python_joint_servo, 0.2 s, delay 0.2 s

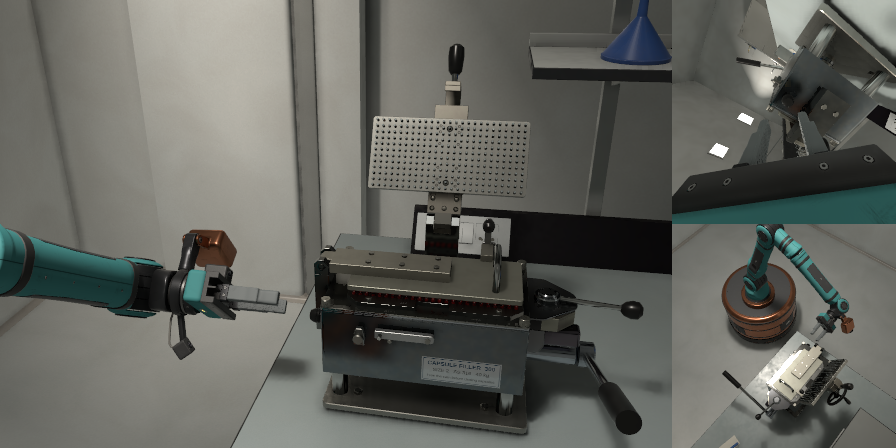R joints -45 16 109 -90 88 79, 709 329 922, 72 -69 -2, 48 52 -71, 39. Camera 337 -454 1435, 48 78 -41, 85 -53 -2
arm.servo_j([-0.782, 0.273, 1.895, -1.570, 1.544, 1.386])
arm.gripper.move(0.039)

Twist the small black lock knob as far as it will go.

arm.servo_j([-0.775, 0.294, 1.904, -1.577, 1.565, 1.414])
